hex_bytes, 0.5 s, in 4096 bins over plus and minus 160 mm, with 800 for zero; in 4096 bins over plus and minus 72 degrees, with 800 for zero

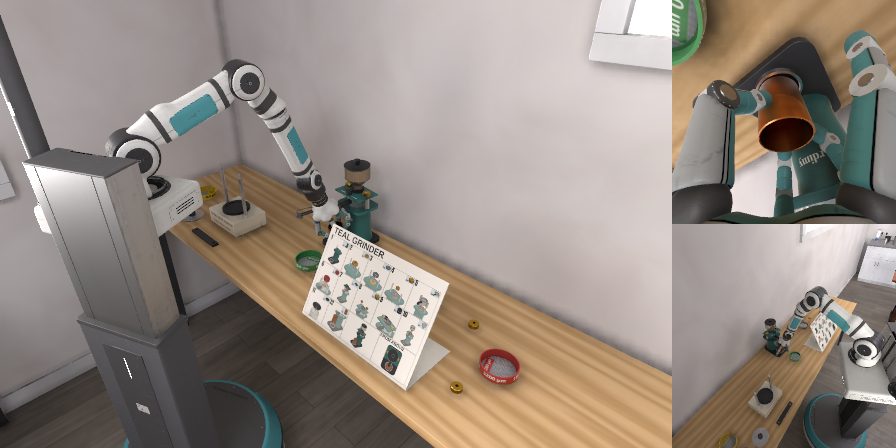R -37 896 1481, 32 92 23, 74 -40 54, 54, tips 0 -34 146, 89 -29 145, 21 29 146, -20 29 146, -89 -29 145. Base. Camera 983, -2 51 86, 100 4 0

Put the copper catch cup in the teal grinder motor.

8027DF854800800800BF6800800800800800800800800800800800800800800800800800800
